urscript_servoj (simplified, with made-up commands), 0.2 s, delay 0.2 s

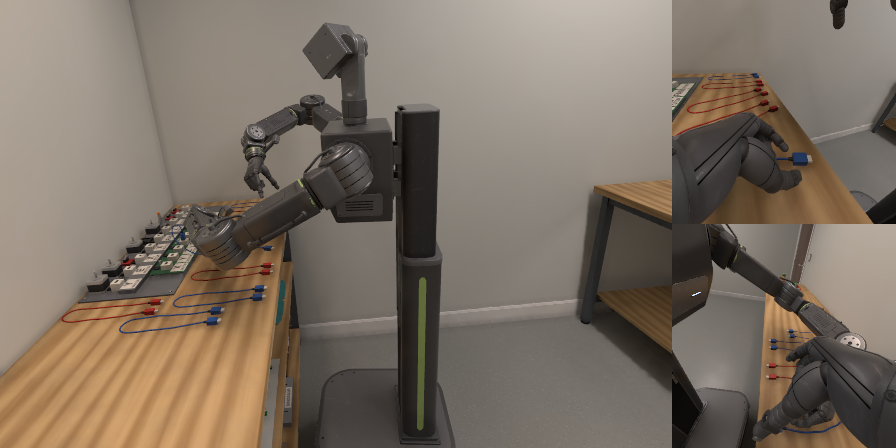R joints -55 118 54 126 143 -51 -25, 332 -122 198, -46 15 -88, 30 96 1, 60, tips 13 -11 103, 13 88 104, 5 36 63, -8 33 56, -18 32 50. L joints 62 14 -79 77 116 -69 -19, 388 -94 45, -69 -8 -72, -11 99 0, 17, tips 13 -19 104, 13 -60 105, 6 -36 62, -8 -34 55, -18 -33 50. Torso joints 685. Base. Camera 24 1045 526, 8 -93 -36, -100 -7 -6
right: servoj([-0.9627, 2.0645, 0.9432, 2.2000, 2.4895, -0.8886, -0.4312])
right: rq_move(65)
right: set_thumb([0.013, -0.011, 0.103])
right: set_index([0.013, 0.088, 0.104])
right: set_middle([0.005, 0.036, 0.063])
right: set_ring([-0.008, 0.033, 0.056])
right: set_little([-0.018, 0.032, 0.050])
left: servoj([1.0883, 0.2504, -1.3766, 1.3524, 2.0292, -1.1984, -0.3384])
left: rq_move(203)
left: set_thumb([0.013, -0.019, 0.104])
left: set_index([0.013, -0.060, 0.105])
left: set_middle([0.006, -0.036, 0.062])
left: set_ring([-0.008, -0.034, 0.055])
left: set_little([-0.018, -0.033, 0.050])
set_torso([0.685])
set_base([0.000, 0.000, 0.0000])

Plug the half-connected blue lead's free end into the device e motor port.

right: servoj([-0.9643, 2.0635, 0.9426, 2.1993, 2.4891, -0.8887, -0.4335])
right: set_thumb([0.013, -0.010, 0.103])
right: set_index([0.014, 0.089, 0.104])
right: set_ring([-0.009, 0.034, 0.056])
right: set_little([-0.017, 0.032, 0.050])
left: servoj([1.1126, 0.1752, -1.3974, 1.2411, 2.0647, -1.2658, -0.4236])
left: rq_move(201)
left: set_thumb([0.013, -0.018, 0.104])
